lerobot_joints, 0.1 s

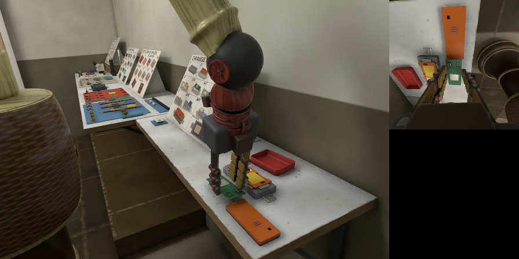R joints 57 36 32 81 27 41 22, 414 -441 806, 18 25 -95, -97 21 -13, 40. Torso joints 249. Base. Camera 90 -770 1112, 55 75 -36, 79 -61 -6
{"j1.pos": 57.0, "j2.pos": 36.4, "j3.pos": 31.8, "j4.pos": 80.5, "j5.pos": 26.5, "j6.pos": 40.7, "j7.pos": 22.1, "grip.pos": 30, "t1.pos": 248.6, "forward.pos": 0.0, "left.pos": 0.0, "turn_left.pos": 0.0}

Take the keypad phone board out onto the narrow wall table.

{"j1.pos": 56.9, "j2.pos": 37.8, "j3.pos": 32.2, "j4.pos": 79.9, "j5.pos": 25.9, "j6.pos": 39.6, "j7.pos": 22.3, "grip.pos": 23, "t1.pos": 248.6, "forward.pos": 0.0, "left.pos": 0.0, "turn_left.pos": 0.0}
